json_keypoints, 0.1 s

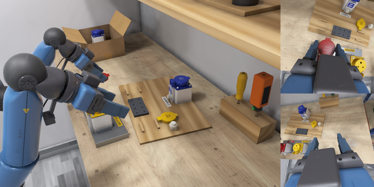R 546 -279 262, 76 11 -65, 14 -99 0, 65. L 599 109 148, 61 -3 -79, -5 -100 0, 59. Base. Camera 423 -783 614, 30 79 -54, 92 -39 -7
{"right": {"points": [455.0, -292.0, 339.2, 539.7, -236.8, 261.8, 551.6, -321.2, 261.5]}, "left": {"points": [525.9, 112.6, 243.1, 597.1, 69.6, 147.9, 601.1, 148.8, 148.2]}, "base": [0.0, 0.0, 0.000]}

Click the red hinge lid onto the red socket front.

{"right": {"points": [455.0, -292.0, 339.1, 539.7, -236.8, 261.7, 551.6, -321.2, 261.5]}, "left": {"points": [482.3, 110.9, 250.2, 553.7, 73.8, 154.5, 555.8, 143.6, 154.5]}}
